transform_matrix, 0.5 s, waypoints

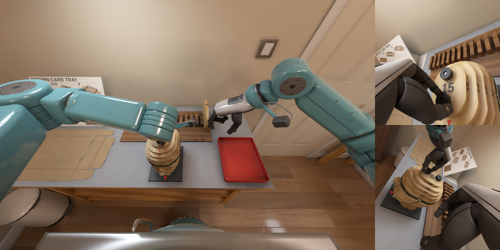R 400 -115 292, 0 0 -100, 35 94 0, 27, tips 15 18 124, 15 76 126, 6 44 74. L 392 106 238, 0 0 -100, -82 -58 0, 11, tips 19 -29 124, 15 -64 125, 7 -45 63. Base. Head 0 49. Camera 126 0 622, 66 0 -75, 0 -100 0
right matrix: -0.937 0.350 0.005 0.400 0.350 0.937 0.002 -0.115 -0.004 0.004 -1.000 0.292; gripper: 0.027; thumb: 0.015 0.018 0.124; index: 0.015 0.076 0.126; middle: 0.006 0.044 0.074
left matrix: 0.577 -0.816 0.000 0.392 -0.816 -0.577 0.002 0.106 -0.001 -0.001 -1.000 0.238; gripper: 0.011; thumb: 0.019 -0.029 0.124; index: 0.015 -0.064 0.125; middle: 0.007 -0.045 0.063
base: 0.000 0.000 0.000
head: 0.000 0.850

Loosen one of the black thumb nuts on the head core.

right matrix: -0.936 0.351 0.004 0.400 0.351 0.936 0.004 -0.115 -0.002 0.005 -1.000 0.292; index: 0.015 0.075 0.126; middle: 0.006 0.044 0.075
left matrix: 0.577 -0.817 0.001 0.393 -0.817 -0.577 0.002 0.105 -0.001 -0.001 -1.000 0.239; gripper: 0.017; thumb: 0.018 -0.023 0.124; index: 0.015 -0.070 0.125
